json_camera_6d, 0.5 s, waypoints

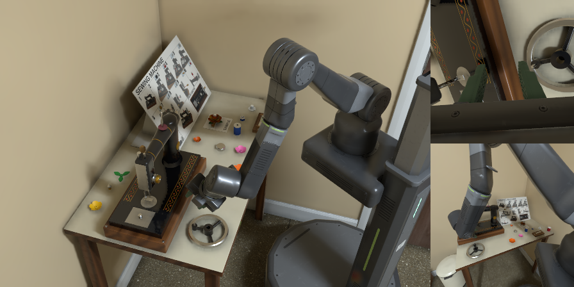R -62 174 1463, -37 33 87, 72 70 4, 42. Base. Camera 1231, 0 -74 -67
{"arm": {"position": [-0.062, 0.174, 1.463], "rotation": [0.592, -0.637, 0.493, 0.717, 0.696, 0.038], "gripper": 0.042}, "base": [0.000, 0.000, 0.000]}

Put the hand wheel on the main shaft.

{"arm": {"position": [-0.024, 0.211, 1.462], "rotation": [0.278, -0.668, 0.690, 0.960, 0.218, -0.176], "gripper": 0.042}, "base": [0.000, 0.000, 0.000]}
